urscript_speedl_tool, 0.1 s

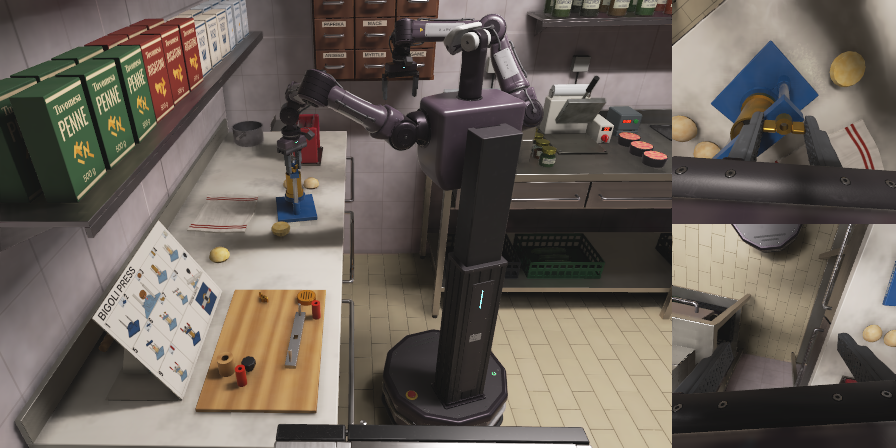R 233 543 1874, 0 100 0, -96 0 -28, 110. L -175 755 1687, 0 100 0, -63 0 -77, 41. Base. Camera 973, -1 51 86, 100 2 0

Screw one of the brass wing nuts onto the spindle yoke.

speedl(in_tool([0.000, 0.000, 0.000, 0.00, 0.00, 0.00]), a=5) # right
rq_move(0) # right
speedl(in_tool([-0.001, 0.005, 0.000, -0.02, -0.03, 0.92]), a=5) # left
rq_move(182) # left
set_base([0.000, 0.000, 0.00])
